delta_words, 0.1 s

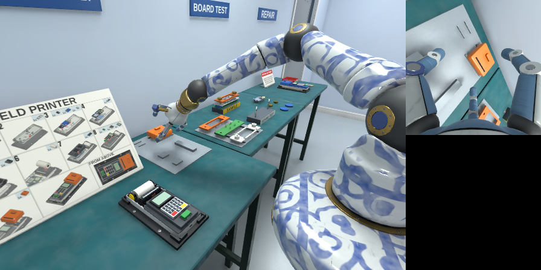R -150 378 810, -55 72 42, 24 -35 91, 113, tips 0 -65 147, 56 32 147, -56 32 147. Base. Camera 469, 1 45 89, 100 -2 0

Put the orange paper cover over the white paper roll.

R left 12 down 1 away 47 tipaway 2 tipleft 2 open 1t500500500i501500500m500500500 B500500500
